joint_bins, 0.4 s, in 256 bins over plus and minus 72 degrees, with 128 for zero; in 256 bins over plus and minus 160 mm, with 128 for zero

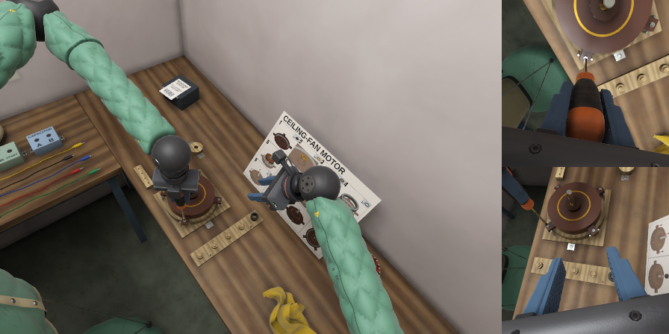R joints 68 35 -77 105 -78 65 -49, 690 49 1102, -22 62 -76, 94 35 1, 46. L joints 84 54 -105 134 -106 79 134, 520 180 1031, 0 0 -100, 78 -63 0, 29. Torso joints 842. Base. Camera 370 -218 1801, 41 40 -82, 79 -60 10

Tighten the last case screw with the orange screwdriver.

128 128 128 128 128 128 128 108 131 127 123 127 128 125 66 44 128 128 128 128
